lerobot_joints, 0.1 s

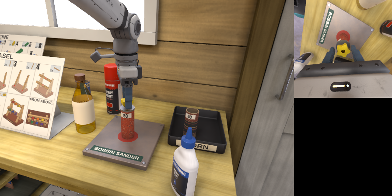R joints 18 24 92 0 64 53, 578 -169 154, 0 0 -100, 94 33 0, 51. Torso joints 492. Camera 25 -279 418, 91 8 -41, 9 -100 2
{"j1.pos": 18.0, "j2.pos": 23.8, "j3.pos": 92.2, "j4.pos": -0.2, "j5.pos": 64.1, "j6.pos": 52.7, "grip.pos": 46, "t1.pos": 491.9}

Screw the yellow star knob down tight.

{"j1.pos": 17.9, "j2.pos": 23.7, "j3.pos": 92.5, "j4.pos": -0.2, "j5.pos": 63.8, "j6.pos": 25.2, "grip.pos": 46, "t1.pos": 491.9}
